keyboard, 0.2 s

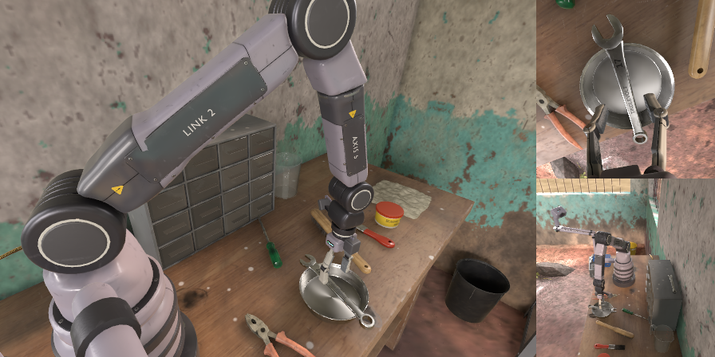R 148 458 417, -1 100 0, 86 1 52, 48. Camera 551, 1 49 87, 100 -1 0

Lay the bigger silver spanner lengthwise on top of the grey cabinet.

> d1 f14 x10
